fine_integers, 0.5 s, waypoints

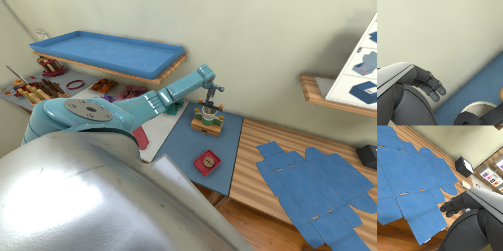R 383 -398 156, 0 0 -100, 100 0 0, 96, tips 15 -12 123, 21 106 124, 4 106 125. L 595 419 222, -1 0 -100, -91 -41 1, 61, tips 11 -4 124, 24 -80 125, 6 -79 126. Base. Head 47 50. Camera 80 56 698, 44 47 -77, 73 -68 0
38340,-39755,15560,22200,22204,3,9600,1502,-1201,12308,2122,10562,12426,404,10631,12533,59482,41894,22161,26335,-16984,-64,6103,1133,-351,12431,2381,-7962,12504,628,-7946,12559,0,0,0,8185,8727

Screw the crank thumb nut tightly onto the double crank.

38490,-39759,15489,22210,22215,-19,9600,1500,-1198,12308,2123,10561,12426,403,10631,12534,57214,38841,23170,28733,-12595,21,4733,1486,-1624,12374,2379,-7923,12482,626,-7926,12513,22,14,-5,8163,8723
